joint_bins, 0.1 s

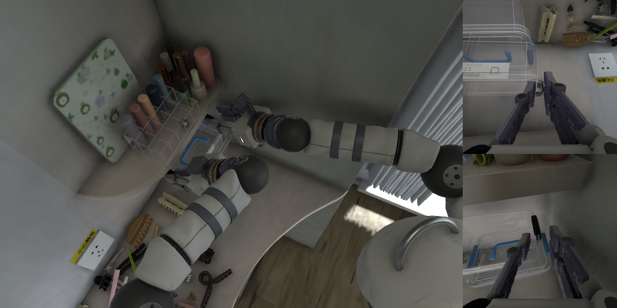R joints 146 -4 62 62 90 28 49, 648 147 943, 71 49 -51, 55 -83 -4, 31. L joints 159 32 60 102 75 96 -74, 536 280 936, 49 59 -64, -74 67 6, 13. Torso joints 338. Camera 189 204 1623, 47 -7 -88, -30 -95 -8

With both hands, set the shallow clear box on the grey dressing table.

125 125 128 123 128 127 126 66 128 128 128 128 128 128 128 19 128
